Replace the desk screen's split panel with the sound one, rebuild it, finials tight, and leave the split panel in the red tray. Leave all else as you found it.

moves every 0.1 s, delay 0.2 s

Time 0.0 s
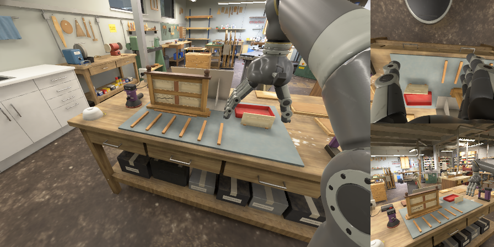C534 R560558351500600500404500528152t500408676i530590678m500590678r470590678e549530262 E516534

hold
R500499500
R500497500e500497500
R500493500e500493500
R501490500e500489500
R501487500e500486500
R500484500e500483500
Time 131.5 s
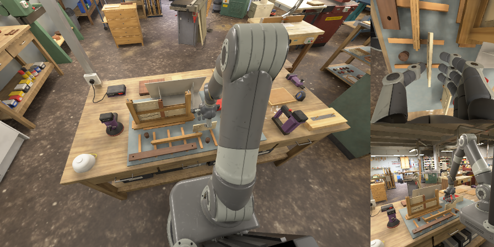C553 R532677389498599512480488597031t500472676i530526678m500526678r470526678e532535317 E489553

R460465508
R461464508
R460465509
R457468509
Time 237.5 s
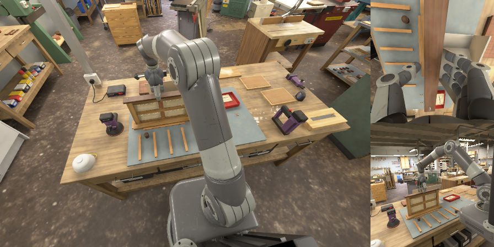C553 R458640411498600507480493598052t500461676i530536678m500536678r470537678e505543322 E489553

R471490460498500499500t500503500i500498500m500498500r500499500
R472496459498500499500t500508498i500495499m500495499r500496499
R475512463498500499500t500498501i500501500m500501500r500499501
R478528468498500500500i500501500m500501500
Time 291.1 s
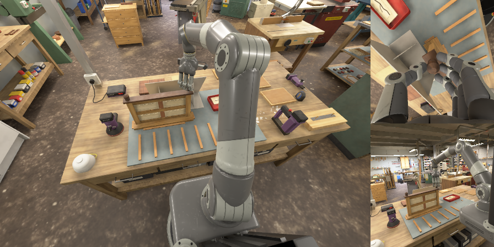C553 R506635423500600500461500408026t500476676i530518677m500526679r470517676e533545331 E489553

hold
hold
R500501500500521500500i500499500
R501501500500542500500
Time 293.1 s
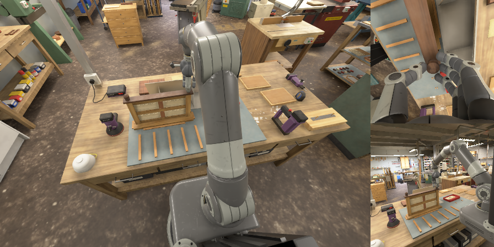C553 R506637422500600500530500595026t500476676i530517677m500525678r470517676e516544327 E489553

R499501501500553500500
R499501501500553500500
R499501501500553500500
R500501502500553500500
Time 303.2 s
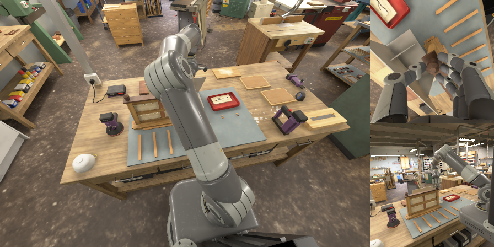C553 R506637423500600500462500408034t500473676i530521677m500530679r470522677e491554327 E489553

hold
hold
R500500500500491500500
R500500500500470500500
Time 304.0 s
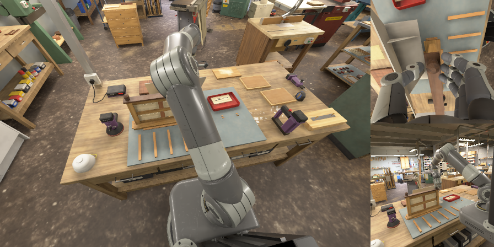C553 R506637423500600500523500403039t500468676i530529678m500530679r470529678e496551327 E489553

R499500499500445500500
R499500499500445500500
R500500499500445500500
R500499499500446501500
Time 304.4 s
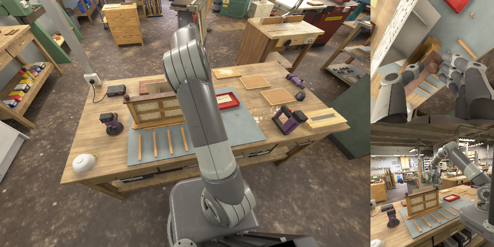C553 R506637423500600500582500443039t500468676i530530678m500530679r470529678e502548327 E489553

R500500499500447501500
R501500500500447500500
R500500499500447500500
R500500499500448500500
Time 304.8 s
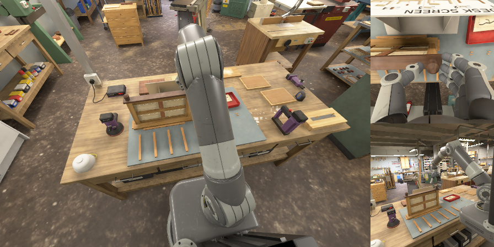C553 R506637423500600500598500522039t500468676i530530678m500530679r470529678e509546327 E489553

R501500499500448500500
R501499500500448500500
R501500500500448501500
R501500500500447501500
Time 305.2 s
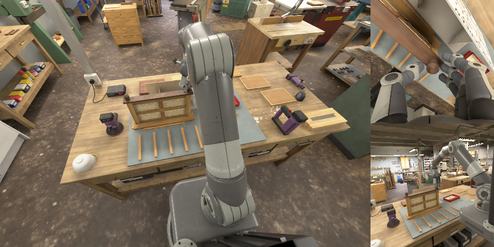C553 R506637423500600500552500586039t500468676i530530678m500530679r470529678e514544327 E489553

R501500500500447500500
R501500500500448500500
R500500500500448500500
R501500500500447500500
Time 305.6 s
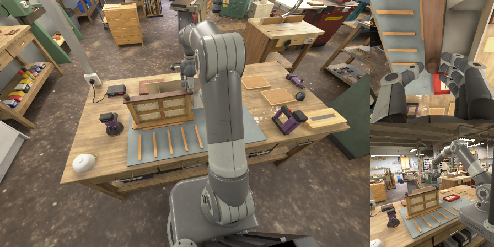C553 R506637423500600500465500594039t500468676i530530678m500530679r470529678e521543328 E489553

R501500500500448500500
R501500500500450500500
R500500501500450499500
R500500501500450499500
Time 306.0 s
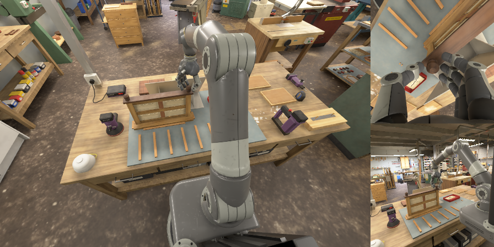C553 R506637423500600500413499549039t500468676i530530678m500530679r470529678e525543329 E489553

R500500501500450500500
R501500501500450500500
R500500501500451500500t500503499i500498500m500496499r500498500
R499500500500467500500t500506499i500490500m500494499r500496500
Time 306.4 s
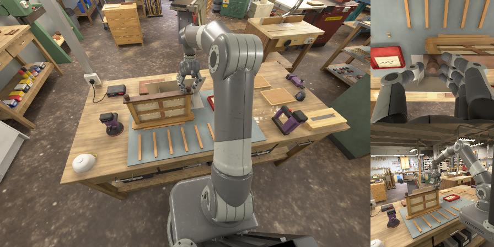C553 R506637423500600500403500475039t500468676i530530678m500530679r470529678e529544330 E489553

R500499500500487500500t500505500
R500499500t500504500i500496500m500499500r500496500
Rt500504500i500497500m500501500r500496500
Rt500505500r500496500
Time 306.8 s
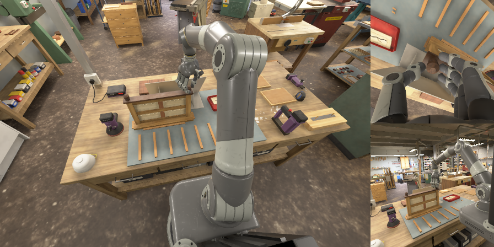C553 R506637423500600500421500439031t500472676i530522678m500527678r470526678e532545331 E489553

Rt500500501i500501500m500499500r500501500
Rt500504498i500498499m500496499r500499499
Rt500509496i500496498m500493498r500497498
Rt500514494i500493497m500491497r500494498
R500500500500501500500i500494499m500491498
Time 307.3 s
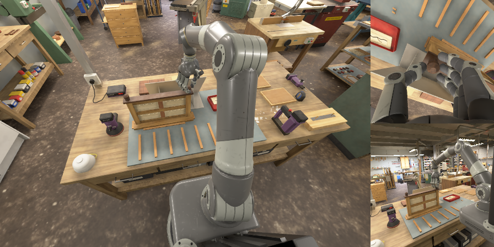C553 R506637423500600500420500440030t500475676i530522678m500528678r470524678e532545331 E489553

R500499499500518500500t500512496m500490498r500496500
R499499499500539500500i500498500
R499499498500549500500i500498500m500488498r500498500
R499499498500552500500t500512496m500488497r500498499
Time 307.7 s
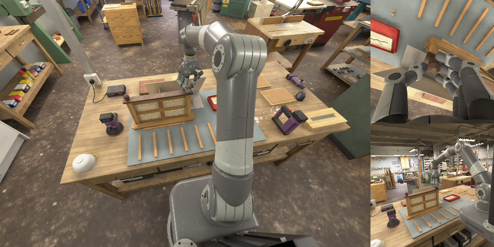C553 R507638423500600500410500456026t500478674i530515676m500527678r470518676e530544330 E489553

R499500499500552500500i500498500
R499500499500552500500
R498500499500552499500t500511496r500499500
R498500500500552499500t500511497r500500501
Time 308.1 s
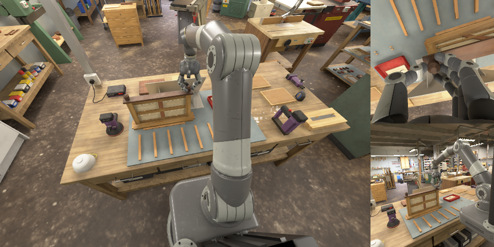C553 R507637423500600500403500523026t500477675i530513676m500527678r470516675e527544329 E489553

R498500500500552500500t500510497i500501500m500489497
R498500500500552500500r500501501
R498500500500552500500t500509497i500502500m500491497
R498500501500552500500m500491498
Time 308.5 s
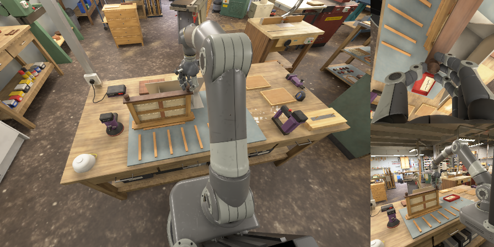C553 R506637422500600500457500590026t500477675i530513676m500527678r470516676e521543328 E489553

R499500501500552500500t500508498r500501501
R499500501500552500500i500501501r500501500
R499501501500552500500r500501500
R499501502500552500500r500501500
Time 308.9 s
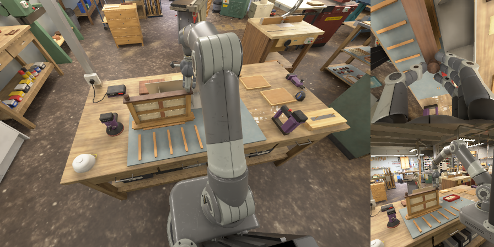C553 R506637422500600500534500594027t500477675i530514676m500527678r470517677e516544327 E489553

R500501502500552500500t500506498i500501500m500492498
R501501502500553500500r500501500
R501500502500554500500t500505498r500502500
R501500502500555499500
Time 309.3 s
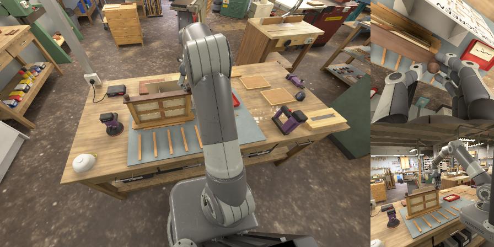C553 R506637423499600500591500541027t500477676i530515677m500527679r470517677e511545327 E489553

R502501502500555499500t500506498r500501500
R502501502500555500500t500508497i500499500r500499500
R502500501500554500500t500509497m500491498
R502501501500554500500r500498500
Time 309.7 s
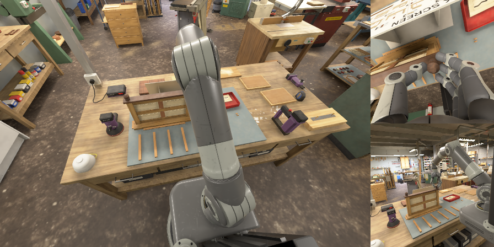C553 R506637423500600500595500470027t500476676i530516677m500527679r470519677e506546327 E489553

R502501501500555500500t500509497i500499500
R502500500500555500500m500490497
R502500500500555500500
R502501500499554500500
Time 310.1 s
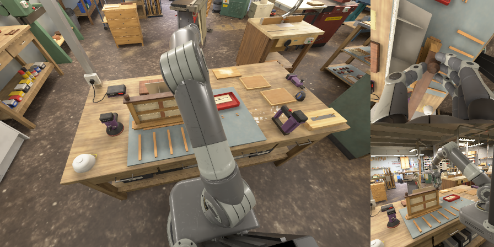C553 R506637423499600500542500409027t500477675i530515677m500527679r470517677e500549327 E489553

R501500499499550500500t500507498m500491498
R501500499500531499500r500501500
R500500499500511499500i500501500
R500500499500502500500t500506498
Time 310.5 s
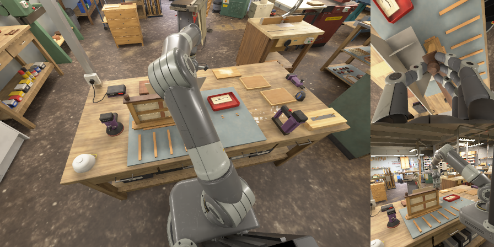C553 R506637423499600500464500407027t500477675i530515677m500527679r470517677e492553327 E489553

Rm500492498
Rt500505498m500494498
Rt500502499m500498499
Rt500499500m500501500
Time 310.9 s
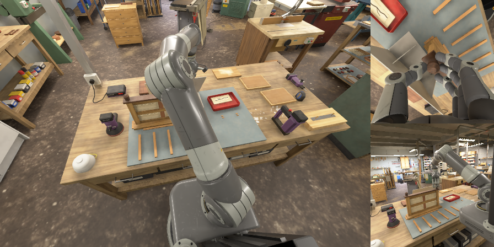C553 R506637423500600500455500411028t500476676i530515677m500527679r470518677e491554327 E489553

Rt500498500i500502500m500502500r500502500
Rt500497500i500504500m500503500r500504500
Rt500496500i500505500m500505500r500505500
Rt500493500i500511501r500509501
Ri500511501m500501500r500508501
Rt500496500m500499499
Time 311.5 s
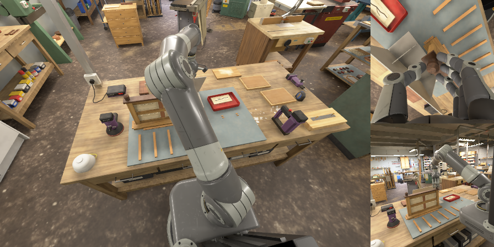C553 R506638423500600500455500411037t500471676i530521677m500532679r470523677e491554327 E489553

Rr500504501
R500500500500496500500m500498500
R500500501500477500500m500499500
R500500501500456500500
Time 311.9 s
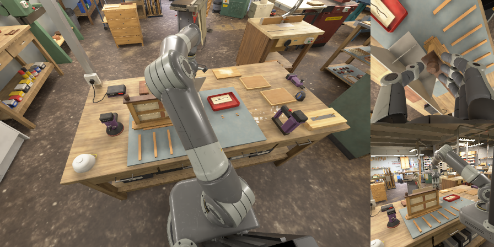C553 R506638423500600500455500410040t500468676i530529678m500531678r470529678e491554327 E489553

R500500500500447500500i500501500
R500499500500446500500
R499500499500445500500
R499500499500445500500
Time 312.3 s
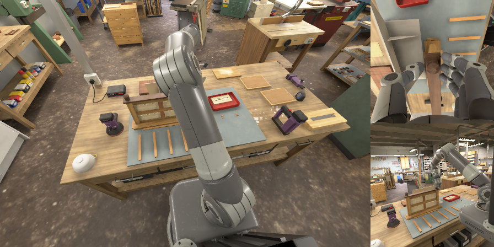C553 R506638423500600500519500402039t500468676i530530678m500530678r470530678e496551327 E489553

R499500499500446501500
R499499500500446501500
R500499499500446500500
R500500499500446500500
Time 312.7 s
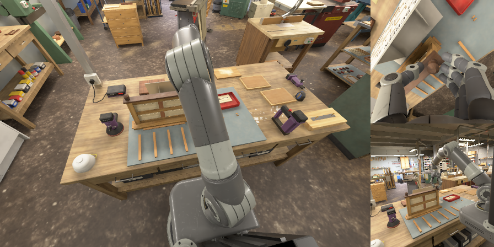C553 R506638423500600500585500448039t500468676i530530678m500530678r470530678e503547327 E489553

R500500499500447500500
R501500499500447500500
R501500499500448500500
R501500499500448501500
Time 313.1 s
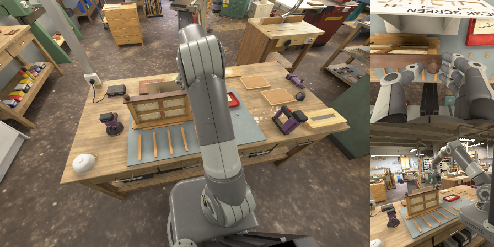C553 R506638423500600500593500537039t500468676i530530678m500530678r470530678e511545327 E489553

R500499499500448501500
R501500500500448500500
R501500500500448500500
R501500500500448500500
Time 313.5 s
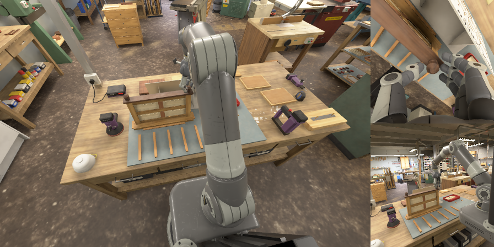C553 R506638423500600500539500592039t500468676i530530678m500530678r470530678e517544327 E489553

R501500500500449500500
R501500499500449500500
R501500500500448500500
R501500501500448500500
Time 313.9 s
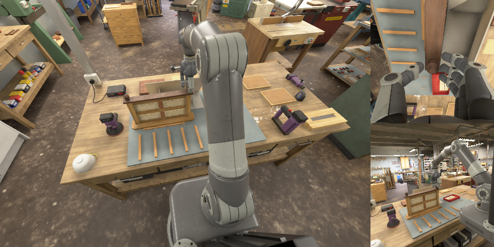C553 R506638422500600500462500592039t500468676i530530678m500530678r470530678e522543328 E489553

R501500501500448500500
R500500500500448500500
R500500500500448500500
R500500501500448500500
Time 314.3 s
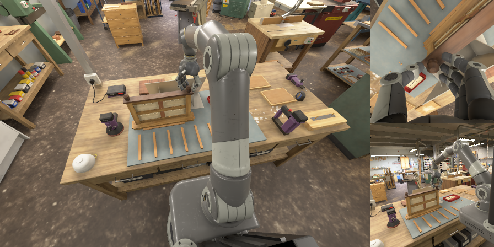C553 R506638423500600500407500537039t500468676i530530678m500530678r470530678e527544329 E489553

R500500501500449500500
R500500501500448500500
R500500501500453500500t500505500i500496500m500495500r500495500
R500500501500473500500i500490500
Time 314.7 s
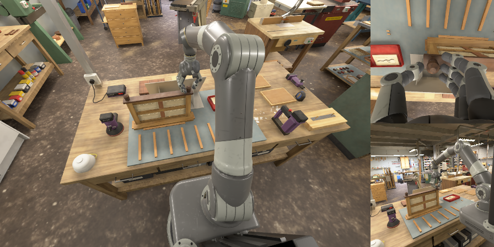C553 R506638423500600500405500469039t500468676i530530678m500530678r470530678e530544330 E489553

R500500500500491500500t500505500m500495500r500495500
Rt500505500i500496500m500500499r500495500
Rt500505500i500498500m500501500r500495500
Rt500501500i500501500m500499500r500499500
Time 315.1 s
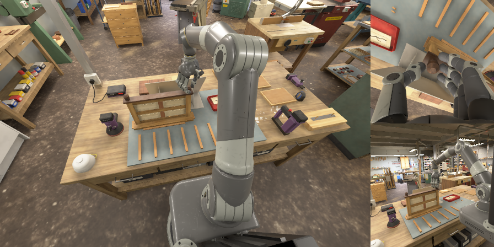C553 R506638423500600500421500438031t500473676i530522678m500527678r470524678e533545331 E489553

Rt500505498i500497499m500495499r500498499
Rt500510496i500494498m500491498r500496498
R500500500500505500500t500513495i500492498m500490498r500494498
R500499500500524500500m500490497r500495498
R500499499500543500500t500512496i500496499m500489497r500496499
